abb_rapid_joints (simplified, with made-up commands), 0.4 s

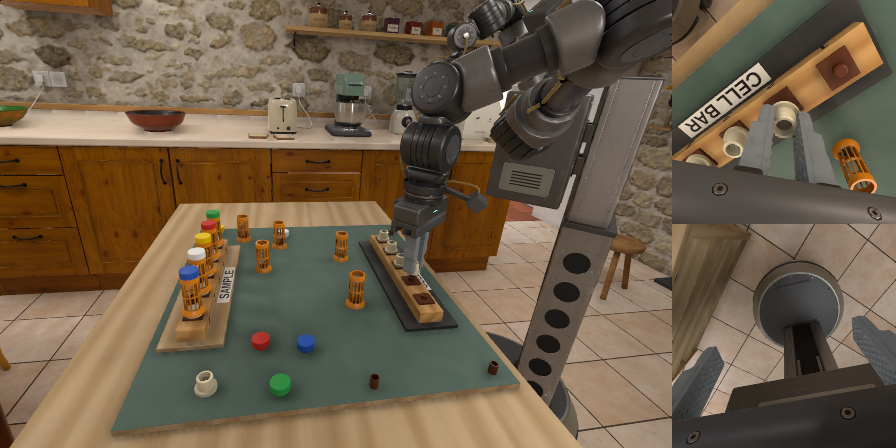R joints 149 3 -96 112 -57 52 -148, 317 15 1144, 0 0 -100, 0 -100 0, 110. L joints 39 131 -64 126 -59 16 92, 143 623 925, 0 0 -100, 8 100 0, 17. Torso joints 646. Base. Camera -49 1160 1222, 52 -76 -38, -82 -58 5
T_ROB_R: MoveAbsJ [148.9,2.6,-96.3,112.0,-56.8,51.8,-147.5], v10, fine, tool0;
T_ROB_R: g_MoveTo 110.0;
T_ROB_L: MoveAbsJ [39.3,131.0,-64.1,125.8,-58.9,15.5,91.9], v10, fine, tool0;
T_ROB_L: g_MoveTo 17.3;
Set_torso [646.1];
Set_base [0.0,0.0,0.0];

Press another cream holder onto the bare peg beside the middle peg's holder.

T_ROB_R: MoveAbsJ [148.8,2.5,-96.3,112.1,-56.7,51.7,-147.5], v10, fine, tool0;
T_ROB_L: MoveAbsJ [39.9,130.3,-65.1,125.8,-58.8,14.5,91.9], v20, fine, tool0;
T_ROB_L: g_MoveTo 0.0;
Set_base [-0.1,0.0,0.0];
